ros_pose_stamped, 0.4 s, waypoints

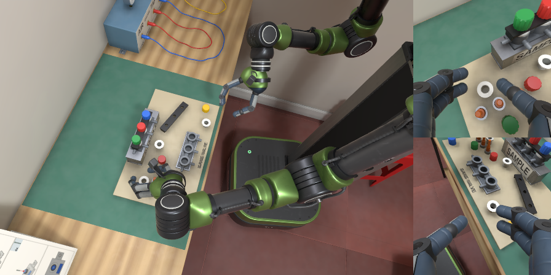R 383 1 101, 53 52 -67, 81 -55 21, 38, tips 0 -28 146, 12 27 146, -12 27 146. L 623 250 81, 63 -35 -70, -63 -75 -20, 38, tips 0 28 145, 12 -27 146, -12 -27 146. Camera 519 484 880, -8 -42 -90, -99 -6 11
right_pose: {position: {x: 0.3833, y: 0.0006, z: 0.1015}, orientation: {x: -0.788, y: -0.461, z: -0.396, w: 0.101}}
right_gripper: {position: 0.0383}
right_thumb: {thumb_x: 0.0000, thumb_y: -0.0284, thumb_z: 0.1457}
right_index: {index_x: 0.0115, index_y: 0.0269, index_z: 0.1460}
right_middle: {middle_x: -0.0115, middle_y: 0.0269, middle_z: 0.1460}
left_pose: {position: {x: 0.6226, y: 0.2501, z: 0.0808}, orientation: {x: 0.852, y: -0.352, z: 0.385, w: 0.044}}
left_gripper: {position: 0.0381}
left_thumb: {thumb_x: 0.0000, thumb_y: 0.0283, thumb_z: 0.1454}
left_index: {index_x: 0.0115, index_y: -0.0269, index_z: 0.1461}
left_middle: {middle_x: -0.0115, middle_y: -0.0269, middle_z: 0.1461}

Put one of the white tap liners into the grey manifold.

right_pose: {position: {x: 0.3835, y: 0.0005, z: 0.1012}, orientation: {x: -0.788, y: -0.461, z: -0.396, w: 0.101}}
right_gripper: {position: 0.0386}
right_thumb: {thumb_x: 0.0000, thumb_y: -0.0286, thumb_z: 0.1452}
right_index: {index_x: 0.0115, index_y: 0.0273, index_z: 0.1461}
right_middle: {middle_x: -0.0115, middle_y: 0.0273, middle_z: 0.1461}
left_pose: {position: {x: 0.6259, y: 0.2486, z: 0.0359}, orientation: {x: 0.831, y: -0.380, z: 0.402, w: 0.060}}
left_gripper: {position: 0.0385}
left_thumb: {thumb_x: 0.0000, thumb_y: 0.0279, thumb_z: 0.1453}
left_index: {index_x: 0.0115, index_y: -0.0277, index_z: 0.1462}
left_middle: {middle_x: -0.0115, middle_y: -0.0277, middle_z: 0.1462}
